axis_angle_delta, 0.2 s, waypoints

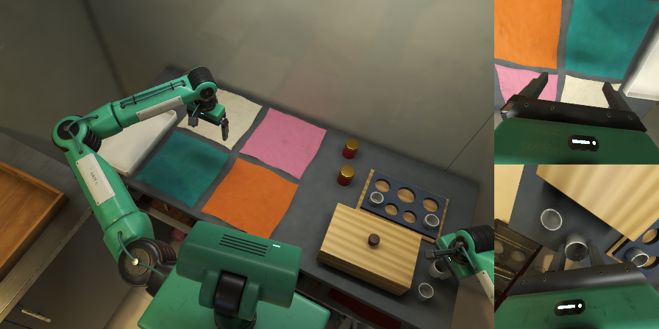R 491 -416 84, 0 0 -100, 71 71 1, 41. L 544 384 187, 0 0 -100, 0 100 0, 110. Base. Camera -57 -93 1132, 48 27 -84, 48 -88 -1

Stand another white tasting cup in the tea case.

right position: 0.7 0.9 3.6; rotation: -0.32 -0.95 0.04 0.3; gripper: 3.4
left position: 0.0 0.1 0.0; rotation: -0.26 -0.96 -0.07 0.1
base: 0.0 0.0 0.0
